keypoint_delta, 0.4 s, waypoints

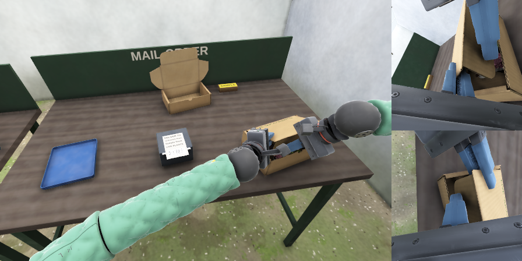R 275 484 435, -48 83 29, -32 -47 82, 0. L 233 467 477, 61 27 74, 13 89 -43, 5. Base. Camera 1416, -2 67 74, 100 3 0

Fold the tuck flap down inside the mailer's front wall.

R507502487502503494499499502 L504525489497478512500485502 B500500500
